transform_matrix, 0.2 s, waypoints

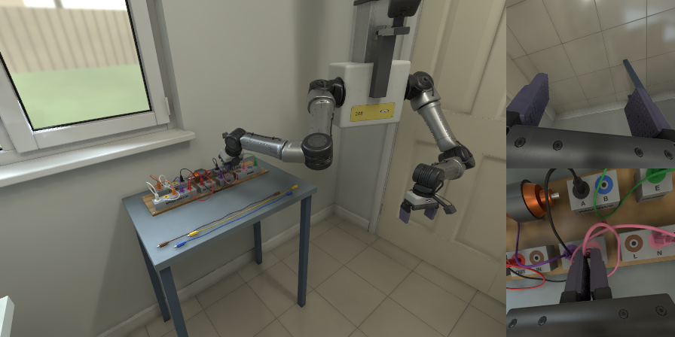R 89 -671 897, -46 -25 -85, -46 89 -2, 5. L 449 8 766, 0 0 -100, 0 -100 0, 94. Base. Camera 1133 -693 1371, -90 12 -43, 15 99 -5
right matrix: -0.760 -0.458 -0.460 0.089 -0.383 0.889 -0.253 -0.671 0.525 -0.017 -0.851 0.897; gripper: 0.005
left matrix: 1.000 0.000 0.000 0.449 0.000 -1.000 0.000 0.008 0.000 0.000 -1.000 0.766; gripper: 0.094
base: 0.000 0.000 0.000

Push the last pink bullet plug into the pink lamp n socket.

right matrix: -0.761 -0.458 -0.460 0.089 -0.382 0.889 -0.253 -0.671 0.524 -0.017 -0.851 0.896; gripper: 0.000
left matrix: 1.000 0.000 0.000 0.449 0.000 -1.000 0.000 0.008 0.000 0.000 -1.000 0.765
